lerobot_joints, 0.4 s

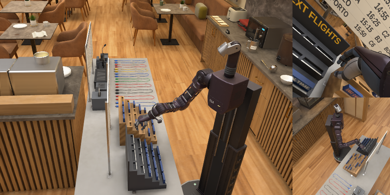R joints 3 27 -6 115 -5 -75 41, 481 -293 217, 20 -12 -97, 87 -44 23, 20, tips 13 23 105, 20 55 105, 5 56 106, -8 34 55, -18 33 50. Torso joints 906. Base. Camera 1283 876 1379, -49 -68 -54, -82 56 4
{"j1.pos": 2.8, "j2.pos": 26.8, "j3.pos": -5.5, "j4.pos": 115.0, "j5.pos": -4.8, "j6.pos": -74.6, "j7.pos": 41.1, "grip.pos": 25, "thumb_x.pos": 12.5, "thumb_y.pos": 23.0, "thumb_z.pos": 104.9, "index_x.pos": 19.9, "index_y.pos": 55.1, "index_z.pos": 105.2, "middle_x.pos": 5.0, "middle_y.pos": 56.0, "middle_z.pos": 105.5, "ring_x.pos": -8.0, "ring_y.pos": 34.2, "ring_z.pos": 55.0, "little_x.pos": -17.8, "little_y.pos": 32.8, "little_z.pos": 49.8, "t1.pos": 905.9, "forward.pos": 0.0, "left.pos": 0.0, "turn_left.pos": 0.0}

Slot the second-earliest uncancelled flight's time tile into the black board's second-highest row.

{"j1.pos": 11.3, "j2.pos": 34.7, "j3.pos": -0.9, "j4.pos": 107.9, "j5.pos": 6.2, "j6.pos": -73.3, "j7.pos": 36.9, "grip.pos": 25, "thumb_x.pos": 12.6, "thumb_y.pos": 22.6, "thumb_z.pos": 105.0, "index_x.pos": 19.9, "index_y.pos": 55.2, "index_z.pos": 105.2, "middle_x.pos": 5.0, "middle_y.pos": 56.1, "middle_z.pos": 105.5, "ring_x.pos": -8.0, "ring_y.pos": 34.2, "ring_z.pos": 54.4, "little_x.pos": -17.3, "little_y.pos": 33.2, "little_z.pos": 49.8, "t1.pos": 906.1, "forward.pos": 0.0, "left.pos": 0.0, "turn_left.pos": 0.0}
